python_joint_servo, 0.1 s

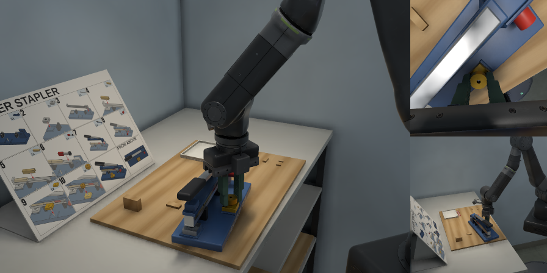R joints -50 39 103 0 38 38, 375 276 899, 0 0 -100, 20 -98 0, 25. Torso joints 489. Base. Camera -324 558 1349, 88 -28 -38, -31 -95 -1
arm.servo_j([-0.874, 0.673, 1.799, 0.003, 0.670, 0.667])
arm.gripper.move(0.025)
torso.move(0.489)
base.move(0.000, 0.000, 0.000)

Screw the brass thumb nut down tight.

arm.servo_j([-0.873, 0.675, 1.798, 0.003, 0.669, 1.138])
arm.gripper.move(0.015)
